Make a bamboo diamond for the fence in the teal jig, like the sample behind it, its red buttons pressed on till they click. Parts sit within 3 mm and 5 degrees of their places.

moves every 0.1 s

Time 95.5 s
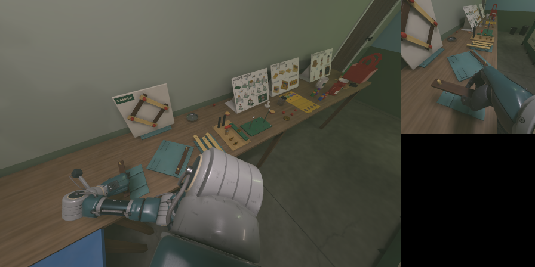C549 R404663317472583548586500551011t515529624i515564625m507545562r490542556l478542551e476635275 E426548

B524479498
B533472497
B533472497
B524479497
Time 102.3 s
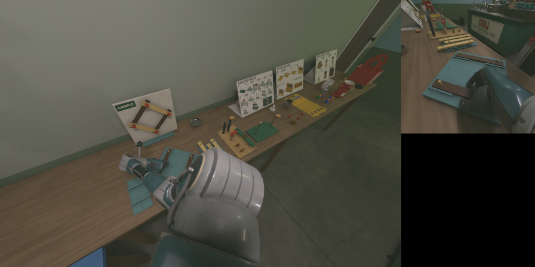C549 R441691354513583554597501475022t515522624i515572626m506544571r490541562l479539557e473631288 E426548

Rm500500502r500500502l500500502
Rm500500502
R501494499m500500502r500500502
R501484499l500501501
R501473499500499500500
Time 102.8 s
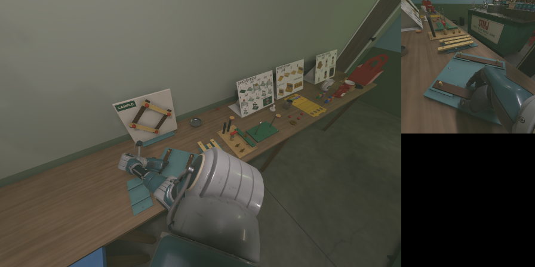C549 R441689354513583554597501475021t515522624i515572626m506543574r490541565l478539559e474631288 E426548

R501466498500497500500r500499501
R502460495500493500500
R506456489500488500500e519511482
R511459481500485500500e523514472
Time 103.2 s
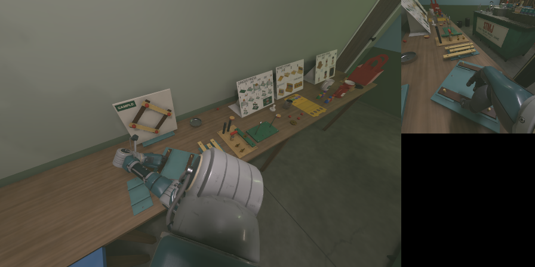C549 R442673353507584554599501485021t515522624i515572626m506544574r490540566l478539560e480635283 E426548

R517469473501485499500e528514468
R518482471501487499500e529512472
R516492474501490499500e527508479
R510498483501494499500e520505488
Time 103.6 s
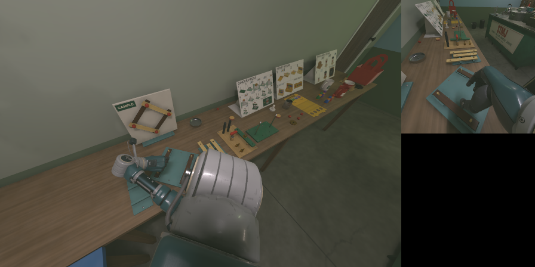C549 R448664343497584555600501504021t515522624i515572626m506544574r490540566l478539560e491640272 E426548

R505500492
hold
R500500498500500500500
R501499498
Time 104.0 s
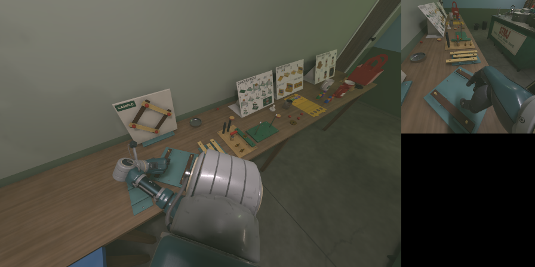C549 R449664341496583555600500506021t515522624i515572626m506544574r490540566l478539560e493640271 E426548

hold
R501499499
B499498499
B496493497
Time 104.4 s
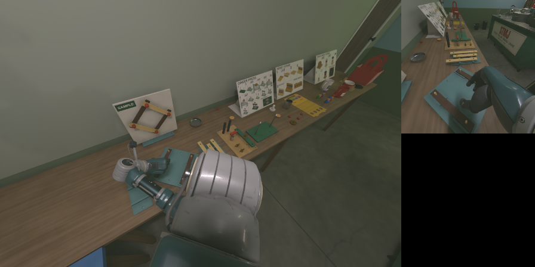C549 R449664341496583555600501506021t515522624i515572626m506544574r490540566l478539560e494640271 E426548

B491485493
B486477488
B481469484
B477463481
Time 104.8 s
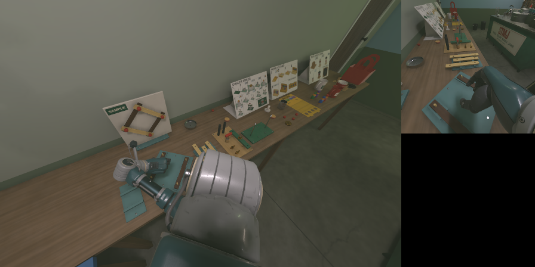C549 R449664341496583555600500506021t515522624i515572626m506544574r490540566l478539560e495640272 E426548

B473457479
B470453477
B468449475
B467447474
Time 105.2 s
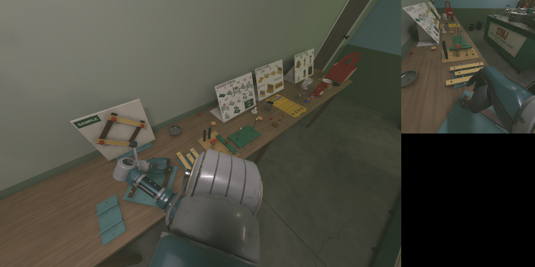C549 R449664341496583555600501506021t515522624i515572626m506544574r490540566l478539560e494640271 E426548

B466446473
B466446473
B466447473
B468450474
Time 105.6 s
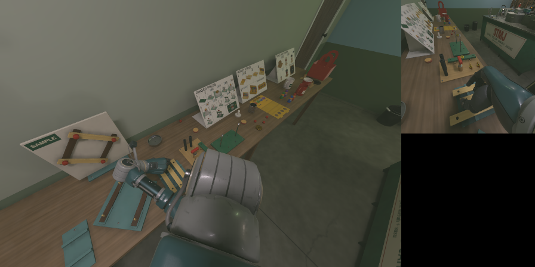C549 R449664341496583555600501506021t515522624i515572626m506544574r490540566l478539560e494640271 E426548

B470453476
B474457479
B477463482
B481470485
